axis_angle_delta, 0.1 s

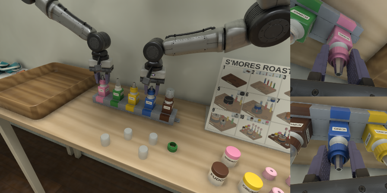R 204 -55 117, 6 1 -100, -24 97 0, 33. L 211 186 113, 0 0 -100, -28 96 -1, 33. Base. Camera -349 -199 422, 82 25 -51, 33 -94 6

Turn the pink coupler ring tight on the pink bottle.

right position: 0.0 0.0 -0.3; rotation: -0.03 0.20 -0.98 14.8; gripper: 2.9
left position: 0.0 0.0 0.0; rotation: 0.02 0.00 -1.00 29.0; gripper: 2.9
base: 0.0 0.0 0.0
